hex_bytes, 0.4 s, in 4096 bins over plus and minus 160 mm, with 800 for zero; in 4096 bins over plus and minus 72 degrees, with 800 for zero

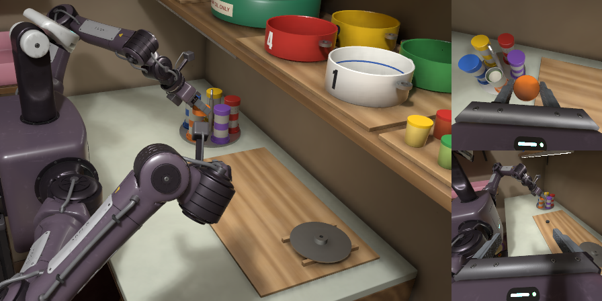R -50 500 797, -22 36 91, 97 0 23, 110. L -39 662 1410, 59 71 39, 55 0 -83, 54. Base. Camera 827, 3 50 87, 100 -5 0

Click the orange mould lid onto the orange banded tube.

8028048078008008000009124599418CF80D7329BF800800800
